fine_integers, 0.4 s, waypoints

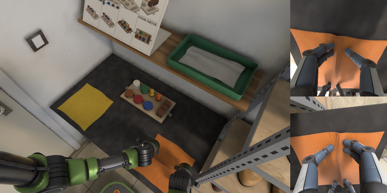R 416 -142 17, 0 0 -100, -100 -1 0, 21, tips 0 -20 145, 12 18 146, -12 18 147. L 422 37 18, 0 0 -100, 100 0 0, 25, tips 0 24 146, 12 -18 147, -12 -19 147. Base. Camera 210 -66 991, 43 30 -85, 59 -81 1
41630,-14244,1718,22289,-22124,-42,2102,0,-1982,14529,1152,1841,14629,-1151,1820,14660,42185,3675,1796,22207,22197,11,2548,0,2393,14622,1151,-1832,14677,-1152,-1898,14725,0,0,0

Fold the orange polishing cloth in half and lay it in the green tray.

40993,-14268,1568,22292,-22137,-28,47,0,-1402,14538,1152,1230,14625,-1151,1100,14669,41374,3745,1537,22232,22246,-37,608,0,2320,14592,1151,-1004,14680,-1151,-935,14649,-3,-8,-1
